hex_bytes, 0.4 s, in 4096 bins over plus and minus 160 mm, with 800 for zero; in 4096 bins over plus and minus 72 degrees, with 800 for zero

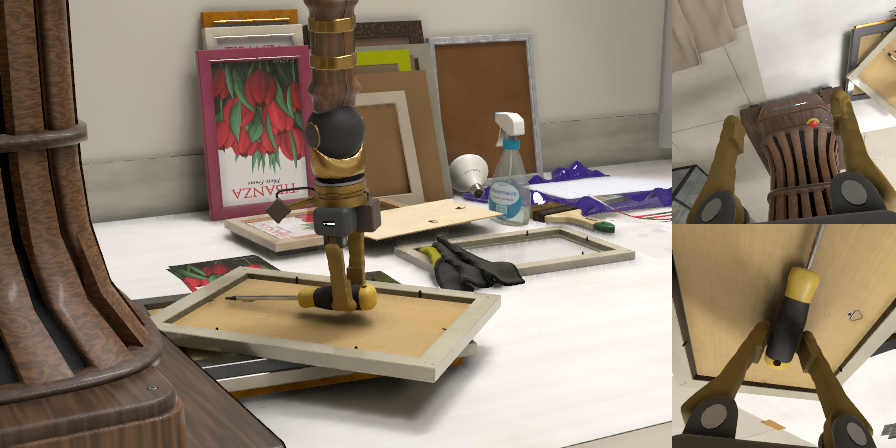R 15 422 1357, 8 100 4, 36 -7 93, 31. L -522 65 1324, 0 100 0, 90 0 44, 100. Camera 522, 0 24 97, 100 1 0

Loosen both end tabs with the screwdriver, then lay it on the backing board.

8757FC8417FB7EE7FFFFF800800800800800800000
